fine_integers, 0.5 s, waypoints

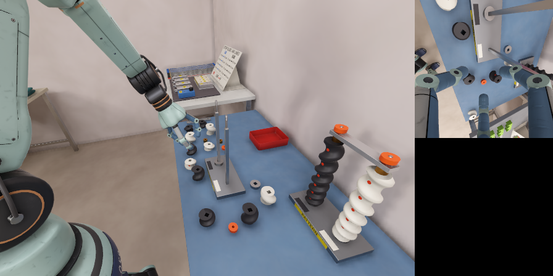R 390 158 246, 35 -23 -91, 51 -77 39, 56, tips 0 -36 147, 31 18 146, -31 18 146. Base. Camera 174 -351 619, 41 72 -56, 84 -53 -7
39021,15777,24563,26540,8397,3803,5584,0,-3604,14662,3129,1781,14640,-3110,1758,14628,0,0,0

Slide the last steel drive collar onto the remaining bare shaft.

38987,3240,25478,28696,4939,3126,5617,0,-3581,14657,3140,1777,14634,-3120,1758,14621,-6,-2,1
